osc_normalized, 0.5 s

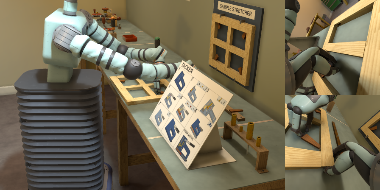R 606 -58 16, -16 4 -99, 32 95 -1, 42, tips 11 12 104, 16 67 105, 4 65 105. L 497 6 14, 17 -4 -99, 25 97 0, 13, tips 13 -26 104, 18 -52 105, 4 -51 105. Base. Camera 350 -1730 693, 3 93 -37, 100 -3 0

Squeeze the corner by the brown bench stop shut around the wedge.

[-0.009, 0.002, -0.002, 0.000, 0.000, 0.000, 0.49, 0.009, 0.107, -0.022, -0.003, -0.058, -0.010, 0.000, -0.035, -0.009, 0.010, -0.004, -0.001, 0.000, 0.000, 0.000, 0.66, 0.000, 0.000, 0.000, 0.000, 0.000, 0.000, 0.000, 0.000, 0.000, 0.000, 0.000, 0.000]
